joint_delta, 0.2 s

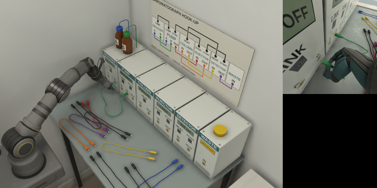R joints -10 58 35 61 118 -63 -23, 630 223 51, 47 39 -79, 6 -91 -41, 3, tips 15 27 90, 15 48 92, 5 38 53. Torso joints 536. Base. Camera 21 -898 1163, 44 59 -68, 79 -61 -1

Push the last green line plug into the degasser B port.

R501499500502499501500497t501506498i501494497m500500500 B500500500
